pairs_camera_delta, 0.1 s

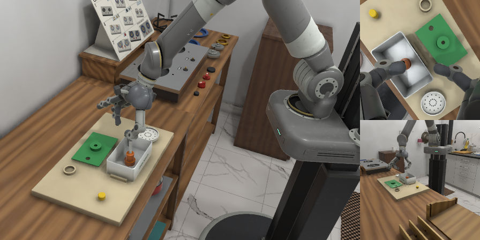R -194 31 1214, -46 83 31, -56 -54 63, 48, tips 0 -37 158, 30 124 157, 0 34 160, -30 123 159. Camera 893, 12 -81 -57

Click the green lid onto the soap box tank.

position x=-30 y=+1 z=+11 rotation rx=+2.9 ry=+8.3 rz=-1.6 grip=+1 thumb thumb_x=+0 thumb_y=+0 thumb_z=+0 index index_x=+0 index_y=+0 index_z=+0 middle middle_x=+0 middle_y=+0 middle_z=+1 ring ring_x=+0 ring_y=+2 ring_z=-2
